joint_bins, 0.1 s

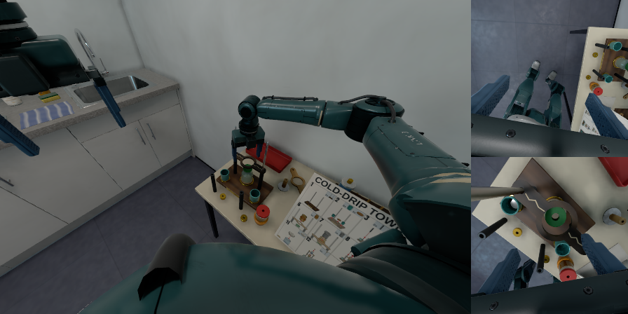R joints 82 39 -93 84 85 -82 49, 521 -211 221, -1 1 -100, -6 -100 -1, 88. L joints 122 40 -90 104 -61 103 -93, 389 152 514, 0 0 -100, 33 -94 0, 110. Torso joints 476. Base. Head -18 45. Camera 107 -26 666, 67 -22 -71, -32 -95 0

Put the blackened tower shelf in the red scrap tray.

128 128 129 123 129 128 122 205 128 128 128 128 128 128 128 255 128 128 128 128 128 128
